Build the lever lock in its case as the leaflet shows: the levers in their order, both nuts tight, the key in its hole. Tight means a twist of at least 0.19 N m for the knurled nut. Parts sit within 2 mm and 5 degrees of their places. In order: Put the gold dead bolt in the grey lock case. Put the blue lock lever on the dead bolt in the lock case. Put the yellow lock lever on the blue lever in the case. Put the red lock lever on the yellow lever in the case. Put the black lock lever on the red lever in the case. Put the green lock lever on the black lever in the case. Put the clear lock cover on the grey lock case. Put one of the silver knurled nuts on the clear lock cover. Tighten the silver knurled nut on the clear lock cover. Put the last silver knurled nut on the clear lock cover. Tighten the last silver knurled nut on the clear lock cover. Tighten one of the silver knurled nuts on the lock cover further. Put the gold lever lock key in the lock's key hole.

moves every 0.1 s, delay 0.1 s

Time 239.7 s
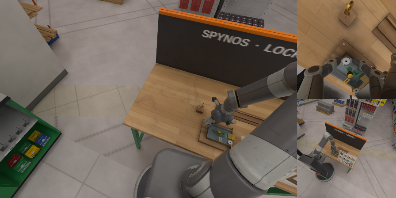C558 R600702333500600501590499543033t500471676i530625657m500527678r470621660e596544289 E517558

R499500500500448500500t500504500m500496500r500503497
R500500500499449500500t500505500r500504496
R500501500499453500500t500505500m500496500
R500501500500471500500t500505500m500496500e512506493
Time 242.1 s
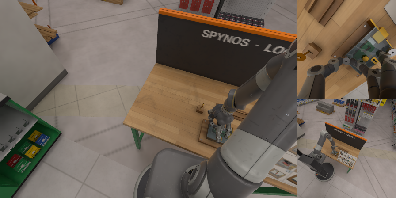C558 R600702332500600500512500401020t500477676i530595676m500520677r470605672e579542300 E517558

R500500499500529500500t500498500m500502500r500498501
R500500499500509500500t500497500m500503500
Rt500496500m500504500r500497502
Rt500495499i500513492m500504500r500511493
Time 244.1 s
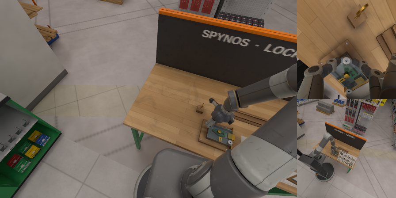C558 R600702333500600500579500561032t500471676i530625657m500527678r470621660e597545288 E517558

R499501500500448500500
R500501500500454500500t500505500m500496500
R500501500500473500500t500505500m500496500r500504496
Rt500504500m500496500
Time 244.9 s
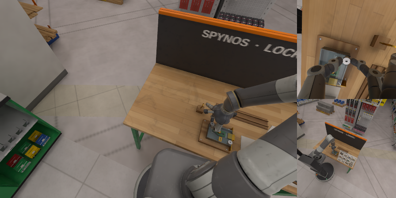C558 R600702333500600500518500598021t500477676i530623658m500521678r470619662e603547284 E517558

R501500500500544500500i500492506r500494505e490496507
R501500500500552500500t500510497i500492506r500493505
R501499500500552500500i500492506m500487495r500494504
R501499500500552500500i500492505r500494504
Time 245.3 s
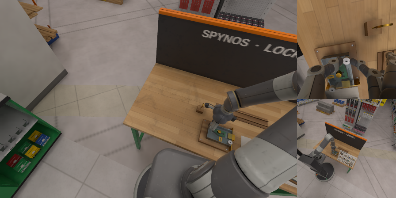C558 R600702333500600500574500568019t500478675i530614666m500520677r470612667e597545288 E517558

R501500500500552500500i500492505r500494504
R501500500500552500500i500492505r500494504e486496509
R501500499500552500500i500492505
R500500499500552500500
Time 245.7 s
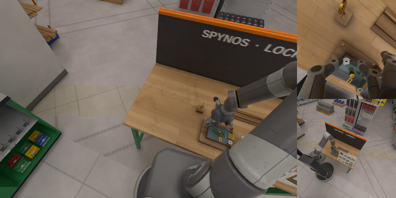C558 R601702333500600500600500494019t500478676i530604672m500520677r470605672e591543293 E517558

R500500500500552500500
R500500499500552500500
R500500499500552499500e486498509
R500500499499552499500
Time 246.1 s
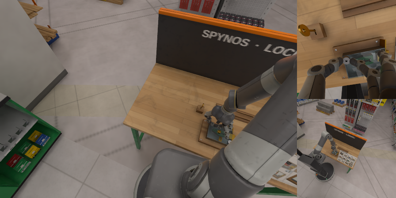C558 R600702332499600501565501424019t500478676i530599675m500519677r470604673e584542297 E517558

R502500500500552500500t500507498m500492498
R500501499500552500500t500502499m500498499
R499502499500547500500t500499500m500501500
R498502499499527500500t500497500m500503500
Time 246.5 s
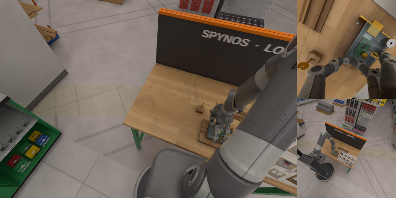C558 R600702333500600501491501400019t500478676i530599675m500520677r470604673e578542301 E517558

R499501499499508500500t500496500m500503500
R500501499t500495500m500504500
Rt500496500m500503500
Rt500497500i500506497r500505497
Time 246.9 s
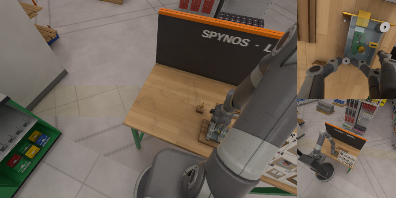C558 R600702332500600500476500403027t500473676i530599675m500524677r470604673e577542302 E517558

Ri500514491m500502501r500511493
R500498500i500514491r500510493
R500496500i500512491r500513489
R500494500500495500500i500512490m500501500r500511491
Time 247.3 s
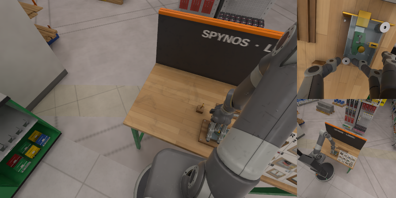C558 R600702332500600500476500403032t500471676i530612667m500526678r470612668e576542301 E517558

R500491499499488500500i500510492r500511491
R500491499498477500500
R499493499496465500500i500504497r500505496
R499495499495458501500r500504496e506499495
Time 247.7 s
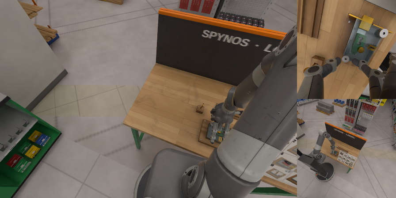C558 R600698332501600498503498400032t500471676i530624658m500527678r470621660e576540299 E517558

R500496500495455501500e508500494
R500496499495455502500r500502498
R499496499495454503500
R499496499495456504500
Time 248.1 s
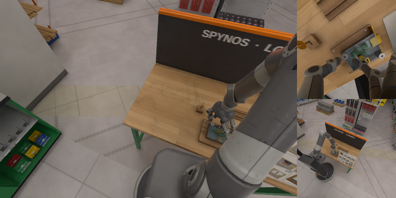C558 R600696331502600491566492425033t500471676i530625657m500527678r470625657e579539296 E517558

R500496499495459504500
R500497499495467503500
R500498499497478502500
R499500500498489502500
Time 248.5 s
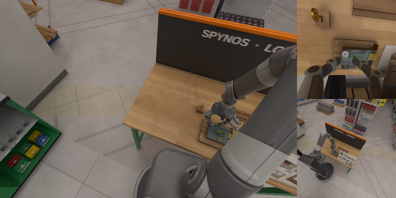C558 R600695331504599486596492473033t500471676i530625657m500527678r470625657e581540295 E517558

R500500499499497501500
hold
R500500500
hold
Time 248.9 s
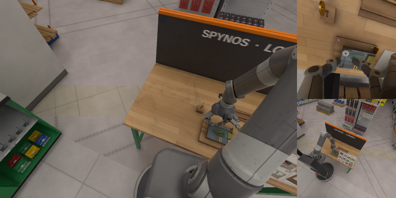C558 R600695331503599485598493479033t500471676i530625657m500527678r470625657e582540296 E517558

R500500500500500500500t500496502i500498502m500504502
Rt500480506i500489509m500521505
Rt500461506i500477516m500543505
Rt500448500i500471517m500549500
Rt500454495i500477512m500542495
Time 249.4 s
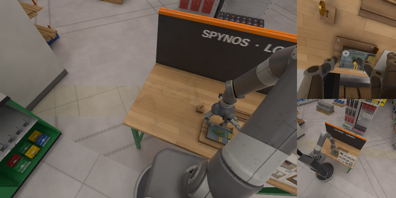C558 R600695331503599485598493479088t500446683i530609669m500557684r470625657e582540295 E517558

Ri500487506m500525494
Rt500484495
Rt500493497
Rt500498499i500498501m500500499
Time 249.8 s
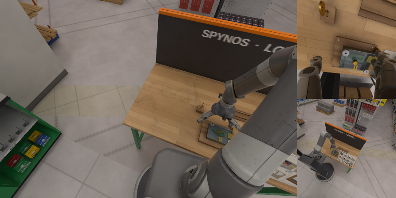C558 R600695331503599485598493479152t500409677i530591678m500590678r470625657e582540295 E517558

Rt500508499i500490500m500491500
Rt500511499i500488500m500488500
Rt500510499i500489500m500489500
Rt500508499i500489499m500489499
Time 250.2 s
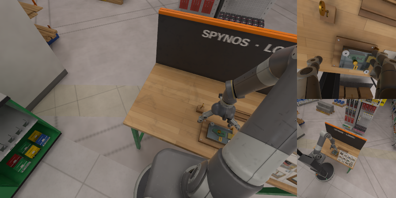C558 R600695331503599485598493479139t500418676i530580678m500579678r470625657e582540295 E517558

Rt500507500i500489500m500489500
Rt500507500i500489500m500489500
Rt500507500i500488500m500488500
Rt500507500i500488500m500488500
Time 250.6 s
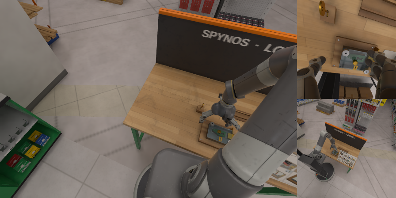C558 R600695331503599485598493479117t500426676i530567678m500566678r470625657e582540295 E517558

Rt500508500i500488500m500488500
Rt500509499i500488500m500488500
Rt500509499i500488500m500488500
Rt500510500i500488500m500488500
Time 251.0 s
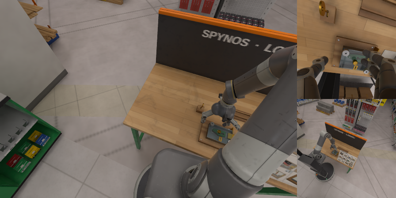C558 R600695331503599485598493479093t500435676i530552678m500551678r470625657e582540295 E517558

Rt500510500i500488500m500488500
Rt500511500i500488500m500488500
Rt500510500i500488500m500488500
Rt500512500i500489500m500494500
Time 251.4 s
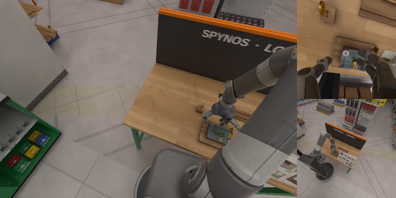C558 R600695331503599485598493479068t500446676i530537678m500537678r470625657e582540295 E517558

Rt500512500i500495500m500495500
Rt500512500i500496500m500496500
Rt500512500
Rt500512500
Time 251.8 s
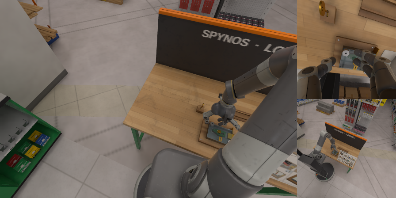C558 R600695331503599485598493479048t500459676i530529678m500530678r470625657e582540295 E517558

Rt500508498i500493498m500493498r500497502
Rt500503500i500500499m500499500r500500501
Rt500505499i500497499m500497499r500500501
Rt500501501i500503501m500503501r500502499
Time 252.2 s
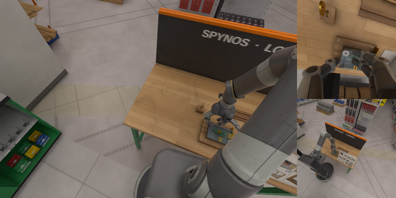C558 R600695331503599485598493479035t500468675i530526677m500526677r470623658e582540295 E517558

hold
hold
hold
R500502500
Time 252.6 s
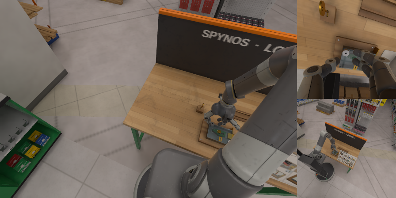C558 R600695331503599485598493479036t500469676i530528678m500528678r470625657e582540295 E517558

R500505500
R500510500
R500513500e506508508
R500513500e506508508
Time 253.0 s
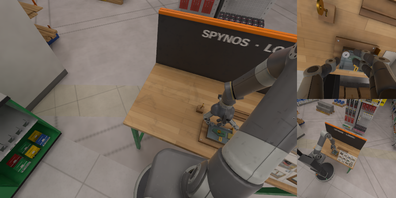C558 R600699330503599485598493479036t500469676i530528678m500528678r470625657e583542298 E517558

R500511500e504507508
R499508500e502505506
R499505500t500505500i500496500m500496500e500503503
Rt500513500i500488500m500488500e500501501
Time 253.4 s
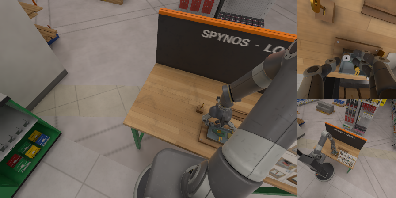C558 R600703331503599485598493479035t500470676i530527678m500528678r470625657e584545301 E517558

Rm500488500
Ri500493500m500492500
Rt500507497i500495498m500495498r500499501
Rt500516493i500490496m500488495r500496504
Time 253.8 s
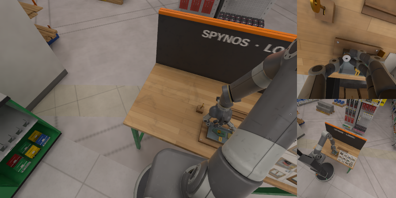C558 R600703330503599485598493479016t500479676i530516678m500518679r470624657e585545301 E517558

Rt500525488i500483492m500480491r500492507
Rt500525488i500485493m500479491r500491507
Rt500525488i500489496m500477490r500492506
Rr500492506
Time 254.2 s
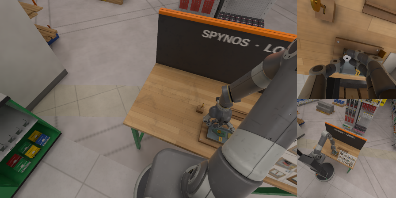C558 R599703330503599485598493479011t500483675i530508674m500517678r470615665e585545301 E517558

Rr500492505
Rr500492505
R502499502500503499500r500494504
R501499502500515499500r500493504
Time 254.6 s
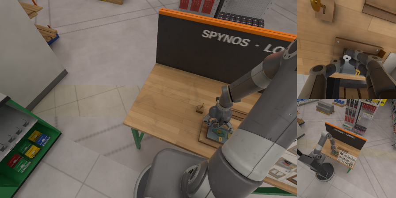C558 R599703330504599485597493477011t500483675i530507674m500517677r470606671e584545301 E517558

R500499502501529500500
R501499503501535500500i500492496r500497501
R501499502500536500500i500494497m500477490r500498501
R501498502500537500500t500523489i500497499r500497501e505501497
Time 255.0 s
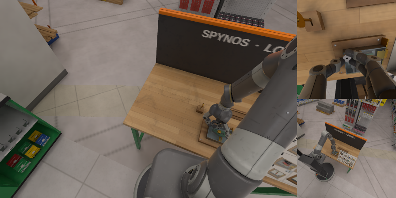C558 R598703331497599485576493436010t500484675i530503673m500517678r470600674e584546302 E517558

R501498502500537500500
R502498501501537500500t500522489i500501500r500497501
R502498501501538500500t500521490i500503501r500497501
R502499500500538500500t500520490i500507503r500497501
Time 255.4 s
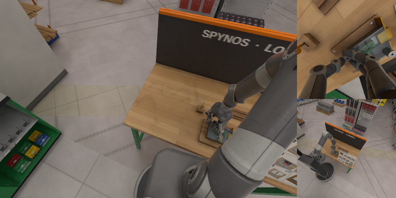C558 R598703332489599489532493406011t500485674i530498670m500519678r470596676e585546301 E517558

R502499499500535500500t500519491i500510505
R502499498500522500500t500518491m500476489
R501499497500509500500t500517492i500512506
Ri500513506
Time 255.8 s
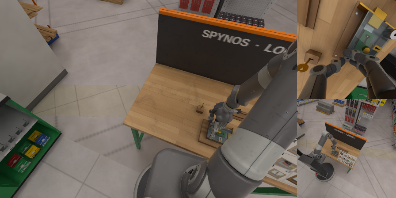C558 R598703333486599493501493400011t500485674i530498670m500519678r470594676e585545301 E517558

hold
Rt500513494i500510505m500481492
Rt500504498i500503502m500493498
Rt500499500i500501500m500501500
Rt500498500i500503500m500502500
Rt500498500i500505501m500503500
R501500498t500497500i500507502m500504500
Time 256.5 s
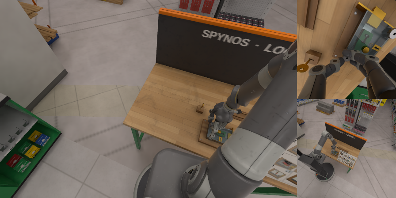C558 R598702333486599493500493400016t500481675i530497669m500521679r470594676e585545301 E517558

Rt500489500i500526507m500510500r500514493
Rt500487500i500533509m500507500r500517491
Rt500488500i500537508r500517490
Rt500496500i500514503r500516489
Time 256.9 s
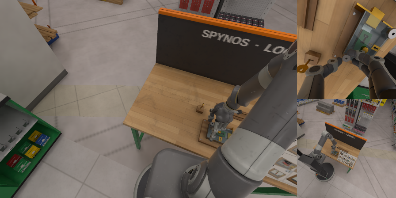C558 R598702333486599493500493400035t500471675i530521676m500529679r470608669e585545301 E517558

Ri500510503r500513490
Ri500508503r500510492
Ri500509503m500499499
hold
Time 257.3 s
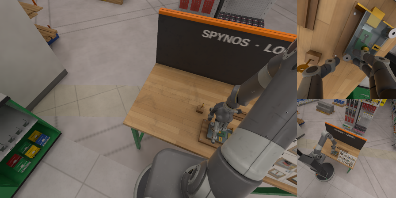C558 R598702333486599493500493400038t500468675i530526677m500529679r470623658e584545301 E517558

Ri500510503
R501502497500497500500
R501502496501482501500i500511502e507502498
R502503494501465501500i500511502e509502497
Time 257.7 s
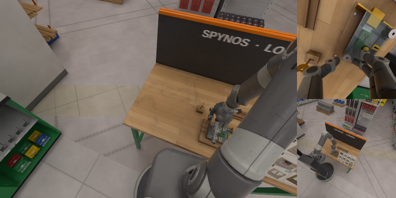C558 R598702333487599492506493400036t500468675i530527678m500528678r470624657e585545301 E517558

R503504494501457501500i500510502e506503499
R502503496500455501500e503503500
R502503498500455501500e503502501
R503504499500455501500i500501502
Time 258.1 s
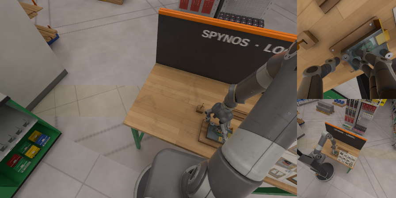C558 R599702331494599486564493423036t500468675i530536679m500528678r470624657e585545301 E517558

R503504499500455501500i500498501
R501504499500458501500t500503500i500497500m500497500
R500503500500473501500t500511500i500486499m500489500
Ri500485498m500489500
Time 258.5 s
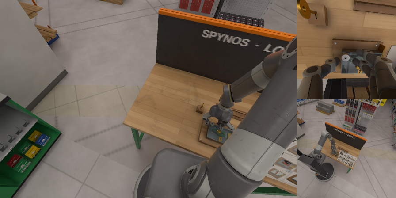C558 R600703330504599485597492475034t500470675i530535679m500526678r470624657e584545301 E517558

Rt500511501i500485499m500489501
Rt500509500i500486499m500495500
Rt500499500i500495500m500495500
Ri500495500m500499499
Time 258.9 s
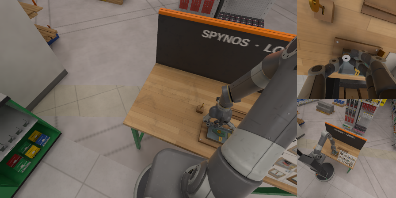C558 R600703330504599485597493479015t500479677i530517678m500518679r470624657e584545301 E517558

Rt500512495i500494497m500490496r500498502
Rt500525490i500485493m500483493r500493506
Rt500533483i500479489m500476489
R501500500500502500500t500531484i500484492m500475489r500492506
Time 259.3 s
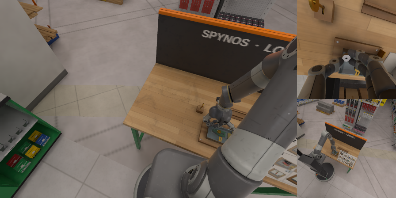C558 R600703330504599485597493478011t500482675i530510675m500516678r470620661e584545301 E517558

R501500501500515501500t500528486i500485493r500492506
R500500501500529501500t500527486m500477490r500492506e507502498
R500500501500535500500t500526487i500487494r500492505
R500500500500537500500i500490495m500478491r500492505
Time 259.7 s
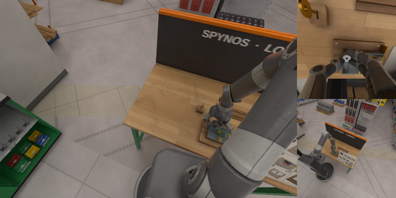C558 R599703331500599485588493452011t500482675i530507674m500516677r470611668e585545301 E517558

R501500502500537501500t500525488i500493497r500492505
R501500502500537501500t500524489i500495498r500492505
R502500501500538500500t500523489i500498499m500480492r500494503e505500496
R502500500500538500500t500522489i500501500m500480492r500497501
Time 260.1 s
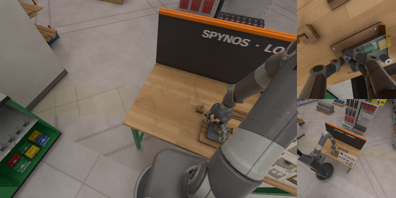C558 R598703331492599487551493414010t500483675i530502673m500517677r470601674e586546301 E517558

R502500500500538500500t500521490i500504501r500498500
R502500498500536500500t500520491i500506502m500480493r500497501
R502500497501523500500i500509504r500496502
Ri500512506m500477491
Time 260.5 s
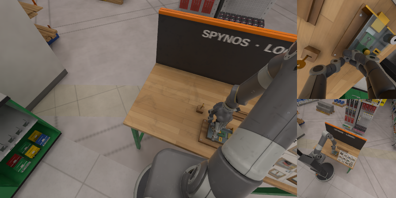C558 R598703333486599493504493400012t500484675i530498670m500518678r470597675e586545300 E517558

R501500496500503500500t500519491i500513506m500479492
hold
Rt500518492i500514507m500478491
Ri500515507
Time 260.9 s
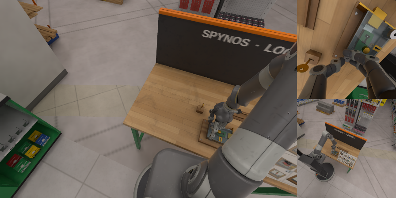C558 R598703333486599493501494400012t500484675i530498670m500519678r470595676e586545300 E517558

Rt500513494i500511505m500483493
Rt500505498i500504502m500494498
R501501495t500499500i500501500m500501500
Rt500498500i500503500m500502500
Rt500498499i500505501m500504500
Rt500497499i500507502m500505500
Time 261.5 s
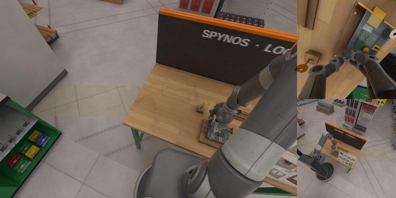C558 R598703333486599494500494400017t500480676i530496668m500520678r470595676e586545300 E517558

Rt500489500i500526507m500512500r500515492
Rt500488500i500533509m500512500r500519489
Rt500488500i500534508m500511500r500518489
Rt500496500i500520505m500504500r500515489
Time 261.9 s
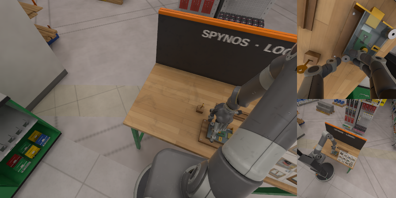C558 R598703333486599494500494400041t500468675i530520675m500533678r470612667e586545300 E517558

Rt500501500i500517504m500497500r500512491
Ri500517504m500495500r500509493
Ri500518504
Ri500518504
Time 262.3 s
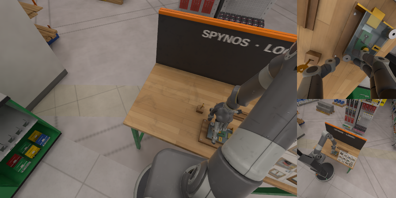C558 R598702333487599493500493400038t500469675i530524676m500530678r470624657e585545300 E517558

Ri500519504m500499500
Ri500519505
R500500496i500520505
R500498496
R501495495501499501500i500519503
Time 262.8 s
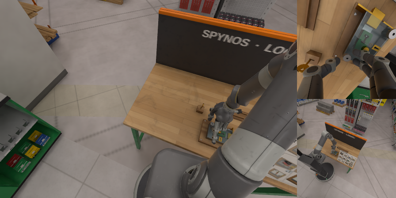C558 R598702333487599493500493400037t500469675i530528678m500529678r470625657e585545300 E517558

R502490494501496501500
R504488493503488501500
R505488492504479501500i500513501
R507491489506468501500i500508501
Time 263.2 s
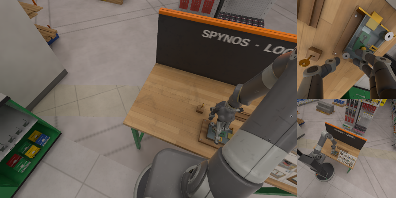C558 R599697331487599494514496401037t500469675i530538680m500529678r470625657e585541294 E517558

R509495489507459500500i500498499
R510498488508454499500i500488498e516496478
R510499487508451499500i500486498e518497476
R510499487507450499500e516498477
